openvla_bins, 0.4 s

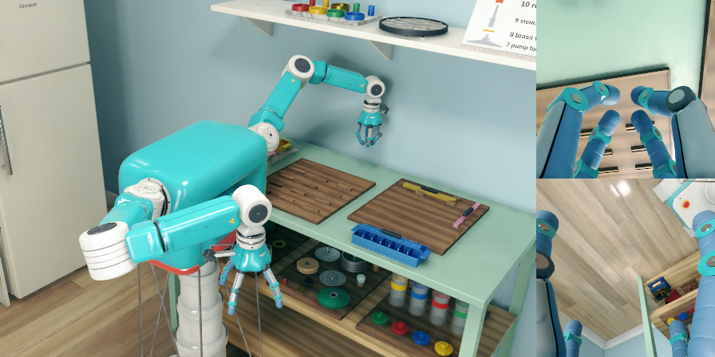R -38 246 1307, -2 90 44, 52 -37 77, 126, tips 0 -73 123, 72 0 123, 0 72 123, -72 0 123. L 371 -136 2233, -2 90 44, 100 5 -5, 18, tips 0 15 123, 16 0 123, 0 -16 123, -16 0 123. Base. Camera 1006, 2 -90 -44

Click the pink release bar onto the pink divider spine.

129 128 128 128 128 128 255 128 128 128 128 128 128 128 128 128 128 128 128 129 128 128 128 128 128 36 128 128 128 128 128 128 128 128 128 128 128 128 213 128 112
